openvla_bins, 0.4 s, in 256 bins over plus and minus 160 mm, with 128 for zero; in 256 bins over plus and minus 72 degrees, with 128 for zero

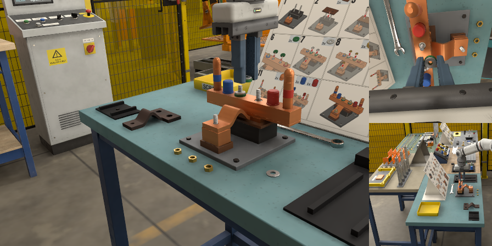R 107 -85 592, 6 93 37, -79 27 -55, 21. Base. Camera 1120, -6 -93 -36

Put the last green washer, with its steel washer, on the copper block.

139 135 129 128 129 128 0 128 128 128
